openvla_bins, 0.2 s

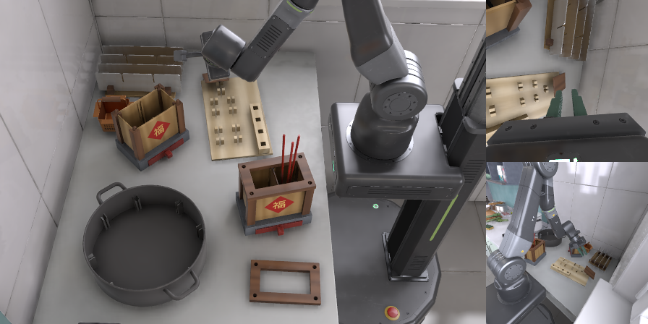R -83 -256 1381, -18 -4 98, -20 -98 -8, 18. Camera 1893, 1 -61 -79

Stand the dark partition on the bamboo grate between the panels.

137 136 160 144 131 138 42
